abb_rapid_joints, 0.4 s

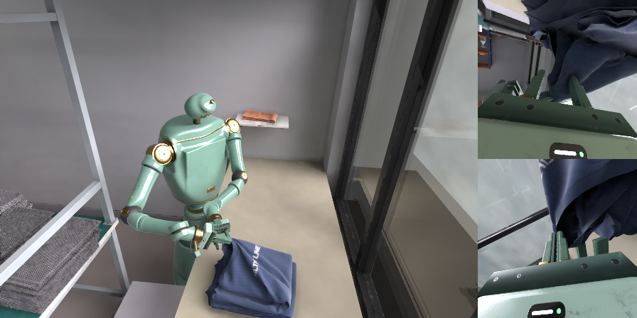R joints 27 49 -20 98 113 -55 -116, 549 -243 1008, 55 74 -38, -34 -22 -91, 2. L joints 49 -17 -81 65 -19 -63 99, 518 -241 960, 88 -42 -21, 43 90 1, 48. Torso joints 361. Base. Camera 1209 -857 1877, -62 63 -47, 71 70 1
T_ROB_R: MoveAbsJ [26.6,49.2,-19.6,98.4,112.8,-54.9,-116.3], vmax, fine, tool0;
T_ROB_R: g_MoveTo 2.0;
T_ROB_L: MoveAbsJ [48.8,-16.8,-81.3,64.9,-18.7,-63.1,98.8], vmax, fine, tool0;
T_ROB_L: g_MoveTo 48.0;
Set_torso [360.6];
Set_base [0.0,0.0,0.0];

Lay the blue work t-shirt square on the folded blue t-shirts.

T_ROB_R: MoveAbsJ [26.5,49.2,-19.6,98.4,112.9,-54.9,-116.4], vmax, fine, tool0;
T_ROB_R: g_MoveTo 2.2;
T_ROB_L: MoveAbsJ [50.2,-18.9,-81.3,59.1,-20.0,-59.4,100.1], vmax, fine, tool0;
